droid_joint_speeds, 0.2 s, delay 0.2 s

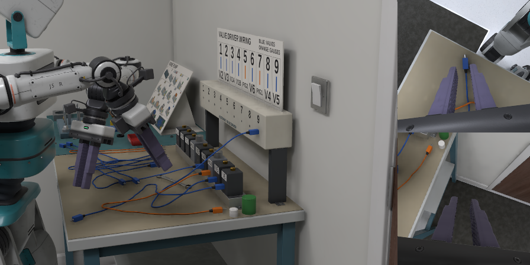R joints 133 77 -123 103 104 -67 -5, 512 -372 221, 44 25 -86, 49 -87 0, 23. L joints 90 -4 -91 96 99 -71 -27, 270 -170 102, -20 -27 -94, -80 59 0, 23. Torso joints 377. Base. Camera 635 -1699 626, -3 97 -24, 100 2 -2

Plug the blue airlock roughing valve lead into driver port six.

[0.00, 0.00, 0.00, 0.00, 0.00, 0.00, 0.00, 0.82, -0.11, -0.04, -0.10, -0.05, -0.10, 0.08, -0.02, 0.82, 0.000, 0.000, 0.000, 0.00]
